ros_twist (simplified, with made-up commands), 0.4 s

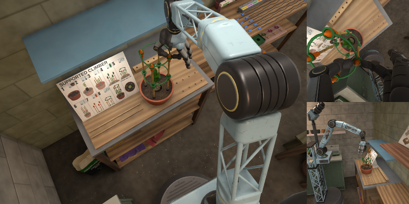R 739 -140 1273, 3 4 -100, -64 -77 -5, 19, tips 0 -24 159, 30 95 176, 0 18 160, -30 96 176. Base. Camera 209 182 2051, 40 -16 -90, -44 -90 -3

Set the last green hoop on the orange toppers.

twist: {linear: {x: -0.001, y: -0.001, z: -0.006}, angular: {x: 0.00, y: 0.00, z: 0.00}}
gripper: {position: 0.005}
thumb: {thumb_x: 0.000, thumb_y: 0.000, thumb_z: 0.000}
index: {index_x: 0.000, index_y: 0.000, index_z: 0.000}
middle: {middle_x: 0.000, middle_y: 0.000, middle_z: 0.000}
ring: {ring_x: 0.000, ring_y: 0.000, ring_z: 0.000}
cmd_vel: {linear: {x: 0.000, y: 0.000}, angular: {z: 0.000}}
